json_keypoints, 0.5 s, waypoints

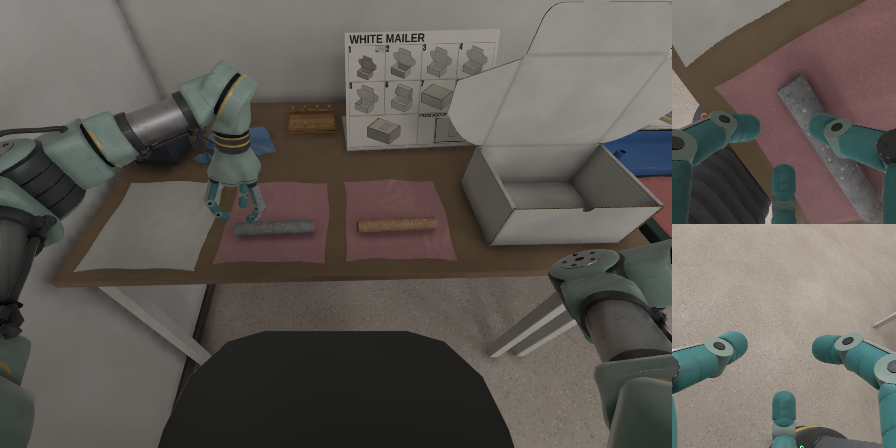R 53 -596 229, -75 -29 -59, -34 94 -4, 49, tips 0 -37 147, 27 15 147, -27 15 147. L 513 200 85, -14 14 -98, 99 0 -14, 39, tips 0 28 146, 24 -14 146, -24 -14 147. Base. Head 0 50. Camera 103 -1 538, 64 0 -77, 0 -100 0
{"right": {"points": [142.8, -560.6, 300.4, 64.4, -628.4, 230.6, 41.2, -563.0, 227.8], "thumb": [0.0, -36.8, 146.8], "index": [26.5, 15.3, 146.9], "middle": [-26.5, 15.4, 146.9]}, "left": {"points": [530.0, 182.9, 202.7, 542.9, 199.9, 80.9, 484.0, 200.1, 89.3], "thumb": [0.0, 28.2, 146.3], "index": [23.6, -13.7, 146.1], "middle": [-23.9, -13.9, 146.6]}, "base": [0.0, 0.0, 0.000], "head": [0.001, 0.873]}

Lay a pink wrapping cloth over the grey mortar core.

{"right": {"points": [165.2, -537.5, 314.7, 68.7, -605.0, 281.8, 49.0, -562.8, 286.0], "thumb": [0.0, -23.6, 144.6], "index": [15.0, 8.3, 143.0], "middle": [-15.0, 8.3, 143.0]}, "left": {"points": [530.2, 182.8, 202.6, 543.4, 199.8, 80.8, 483.9, 200.0, 89.2], "thumb": [0.0, 28.4, 146.3], "index": [24.7, -13.9, 146.0], "middle": [-24.1, -14.2, 146.7]}, "base": [-0.1, 0.0, 0.000]}
